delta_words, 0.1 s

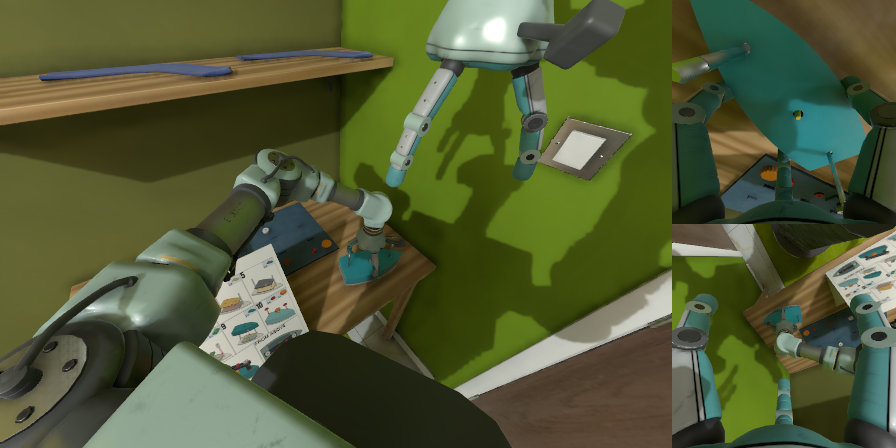R 130 127 251, 0 100 0, -91 0 42, 142, tips 0 -82 147, 71 41 147, -71 41 147. L 110 622 469, 1 100 5, 18 5 -98, 113, tips 0 71 146, 53 -30 147, -53 -31 147. Base. Camera 664, 0 70 71, 100 0 0

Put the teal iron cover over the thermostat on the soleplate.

R right 0 L down 1 close 15t500488501i497507500m503507500 B500500500
